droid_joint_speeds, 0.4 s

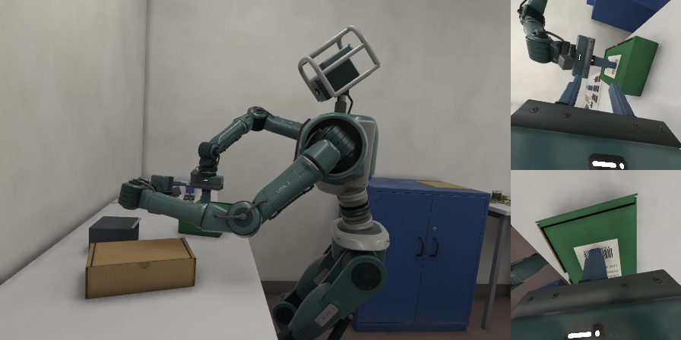R joints 105 0 -123 79 -67 62 -24, 466 33 81, 1 0 -100, 100 6 1, 0. L joints 42 23 -10 60 -70 108 -170, 503 173 155, -23 -96 -13, 1 13 -99, 51. Torso joints 373. Base. Camera 89 1140 379, 18 -98 -12, -98 -19 8

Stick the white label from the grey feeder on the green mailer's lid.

[0.12, 0.04, 0.05, 0.06, 0.06, 0.07, -0.02, 0.64, -0.01, 0.00, 0.00, 0.02, 0.00, 0.00, 0.01, 0.54, 0.002, 0.000, 0.000, 0.000]
